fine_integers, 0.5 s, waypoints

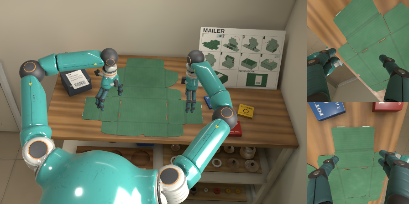R 621 -225 87, -10 -1 -99, -97 -23 10, 100, tips 0 -57 148, 12 60 148, -12 60 148. L 509 114 113, -7 1 -100, 89 -45 -7, 105, tips 0 62 146, 12 -60 147, -12 -60 147. Base. Camera -461 -253 1234, 66 12 -74, 22 -97 4
62117,-22508,8692,24121,-18991,-1120,9953,0,-5708,14757,1152,5954,14848,-1151,5955,14848,50870,11418,11263,-26310,-16287,888,10457,0,6182,14585,1152,-5985,14687,-1151,-5985,14687,0,0,0

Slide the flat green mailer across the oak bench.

63859,-22052,6889,23989,-19162,-1063,9683,0,-5297,14671,1151,5509,14766,-1152,5509,14766,54109,17819,8383,-21267,-22226,1141,8730,0,4984,14586,1152,-5248,14681,-1152,-5248,14681,1,4,0
